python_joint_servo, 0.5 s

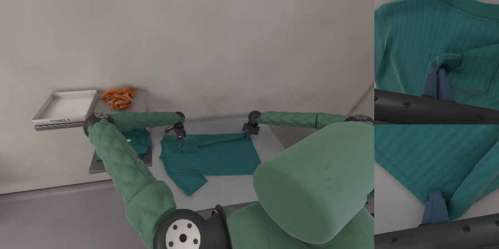R joints 86 48 -110 93 -95 67 -102, 815 -315 18, 0 0 -100, 52 85 0, 0. L joints 93 38 -118 94 107 -76 -39, 745 207 55, -35 0 -94, 94 3 -35, 3. Torso joints 740. Base. Camera -29 252 966, 73 -9 -67, -11 -99 2
right.servo_j([1.504, 0.834, -1.923, 1.616, -1.651, 1.163, -1.780])
right.gripper.move(0.000)
left.servo_j([1.630, 0.667, -2.062, 1.637, 1.876, -1.329, -0.689])
left.gripper.move(0.003)
torso.move(0.740)
base.move(0.000, 0.000, 0.000)

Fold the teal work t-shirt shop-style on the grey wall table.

right.servo_j([1.539, 0.861, -1.903, 1.654, -1.635, 1.209, -1.670])
right.gripper.move(0.022)
left.servo_j([1.630, 0.667, -2.062, 1.637, 1.876, -1.330, -0.689])
left.gripper.move(0.000)
